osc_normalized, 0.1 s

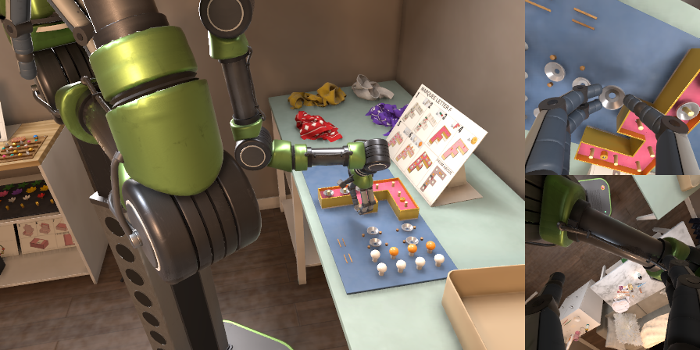R 234 -344 1600, 0 0 -100, 100 0 0, 126, tips 0 -75 146, 12 74 147, -12 74 147. L 359 413 881, 2 -3 -100, -75 66 -3, 27, tips 0 23 145, 12 -21 146, -12 -20 147. Base. Camera 625 -626 1736, -42 71 -56, 89 45 -9

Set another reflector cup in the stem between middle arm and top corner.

[0.000, 0.000, 0.000, 0.000, 0.000, 0.000, -1.00, 0.000, 0.000, 0.000, 0.000, 0.000, 0.000, 0.000, 0.000, 0.000, 0.020, 0.166, 0.008, 0.005, 0.002, 0.012, 0.81, 0.000, 0.000, 0.000, 0.000, 0.000, 0.000, 0.000, 0.000, 0.000, 0.000, 0.000, 0.000]
